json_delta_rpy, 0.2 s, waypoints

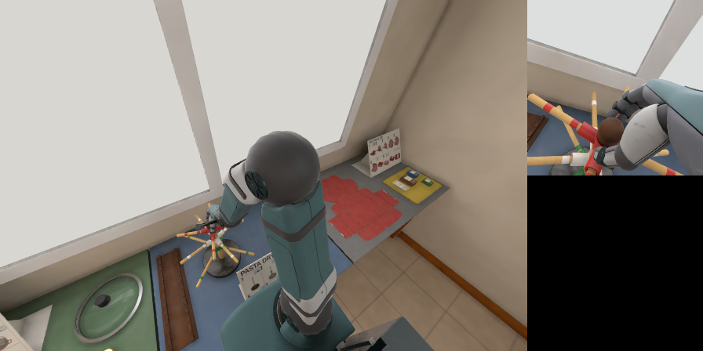R 471 135 324, 7 36 -93, 98 -21 0, 44, tips 15 17 124, 24 76 125, 7 76 125. Base. Camera 14 133 966, 65 -35 -67, -48 -88 0

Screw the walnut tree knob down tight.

{"arm": {"position": {"x": 1.1, "y": -0.5, "z": 0.2}, "rotation": {"roll": -0.3, "pitch": -0.1, "yaw": 0.4}, "thumb": {"thumb_x": 0.2, "thumb_y": -0.9, "thumb_z": 0.0}, "index": {"index_x": -0.1, "index_y": 0.4, "index_z": -0.1}, "middle": {"middle_x": 0.0, "middle_y": -0.1, "middle_z": 0.0}}, "base": {"forward": -0.6, "left": 0.0, "turn_left": 0.0}}
